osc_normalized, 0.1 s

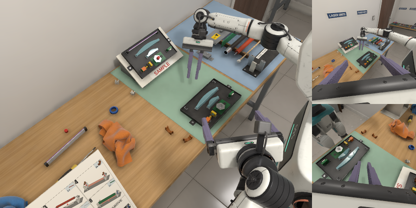R 559 -277 97, -18 57 -80, 95 31 0, 25. L 306 74 391, 44 -75 -50, -82 -56 13, 128. Base. Camera 277 489 963, 32 -51 -80, -86 -51 -2

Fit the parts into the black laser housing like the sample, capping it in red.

[0.001, 0.003, 0.000, 0.000, 0.000, 0.000, 0.61, -0.001, 0.002, 0.001, 0.000, 0.000, 0.000, -1.00, 0.057, 0.002, 0.065]
